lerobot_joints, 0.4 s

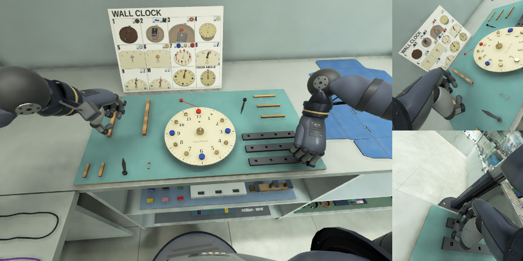R joints 80 73 -94 106 112 -101 -128, 340 -365 31, 0 0 -100, -95 31 0, 1, tips 18 34 106, 19 57 108, 6 43 69, -9 40 61, -21 40 56. L joints 76 62 -71 131 66 -71 42, 455 167 139, 0 0 -100, -88 48 0, 11, tips 17 -29 107, 18 -65 108, 7 -44 74, -10 -41 66, -21 -39 60. Torso joints 676. Camera 124 -10 519, 59 -8 -80, -13 -99 0
{"right_j1.pos": 79.6, "right_j2.pos": 73.2, "right_j3.pos": -93.8, "right_j4.pos": 106.4, "right_j5.pos": 111.8, "right_j6.pos": -101.1, "right_j7.pos": -128.2, "right_grip.pos": 1, "right_thumb_x.pos": 17.8, "right_thumb_y.pos": 34.4, "right_thumb_z.pos": 105.8, "right_index_x.pos": 19.0, "right_index_y.pos": 57.4, "right_index_z.pos": 108.1, "right_middle_x.pos": 6.5, "right_middle_y.pos": 43.2, "right_middle_z.pos": 68.8, "right_ring_x.pos": -9.4, "right_ring_y.pos": 40.2, "right_ring_z.pos": 61.1, "right_little_x.pos": -20.7, "right_little_y.pos": 39.9, "right_little_z.pos": 55.7, "left_j1.pos": 76.5, "left_j2.pos": 61.9, "left_j3.pos": -70.8, "left_j4.pos": 131.2, "left_j5.pos": 66.2, "left_j6.pos": -71.1, "left_j7.pos": 41.6, "left_grip.pos": 11, "left_thumb_x.pos": 17.4, "left_thumb_y.pos": -28.7, "left_thumb_z.pos": 106.6, "left_index_x.pos": 17.7, "left_index_y.pos": -65.1, "left_index_z.pos": 107.6, "left_middle_x.pos": 6.5, "left_middle_y.pos": -43.5, "left_middle_z.pos": 73.9, "left_ring_x.pos": -9.8, "left_ring_y.pos": -40.5, "left_ring_z.pos": 66.0, "left_little_x.pos": -21.2, "left_little_y.pos": -38.9, "left_little_z.pos": 59.6, "t1.pos": 676.3}

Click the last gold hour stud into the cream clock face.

{"right_j1.pos": 83.8, "right_j2.pos": 65.5, "right_j3.pos": -90.5, "right_j4.pos": 104.0, "right_j5.pos": 117.3, "right_j6.pos": -104.9, "right_j7.pos": -120.4, "right_grip.pos": 0, "right_thumb_x.pos": 18.9, "right_thumb_y.pos": 44.4, "right_thumb_z.pos": 100.8, "right_index_x.pos": 20.7, "right_index_y.pos": 47.1, "right_index_z.pos": 102.4, "right_middle_x.pos": 6.5, "right_middle_y.pos": 43.2, "right_middle_z.pos": 64.5, "right_ring_x.pos": -9.9, "right_ring_y.pos": 40.6, "right_ring_z.pos": 57.8, "right_little_x.pos": -21.0, "right_little_y.pos": 40.6, "right_little_z.pos": 52.8, "left_j1.pos": 76.5, "left_j2.pos": 61.8, "left_j3.pos": -70.8, "left_j4.pos": 130.9, "left_j5.pos": 66.3, "left_j6.pos": -71.0, "left_j7.pos": 41.4, "left_grip.pos": 11, "left_thumb_x.pos": 18.0, "left_thumb_y.pos": -28.5, "left_thumb_z.pos": 106.6, "left_index_x.pos": 17.7, "left_index_y.pos": -65.3, "left_index_z.pos": 107.7, "left_middle_x.pos": 6.5, "left_middle_y.pos": -43.5, "left_middle_z.pos": 74.0, "left_ring_x.pos": -9.9, "left_ring_y.pos": -40.3, "left_ring_z.pos": 65.6, "left_little_x.pos": -20.9, "left_little_y.pos": -38.8, "left_little_z.pos": 59.7, "t1.pos": 675.8}
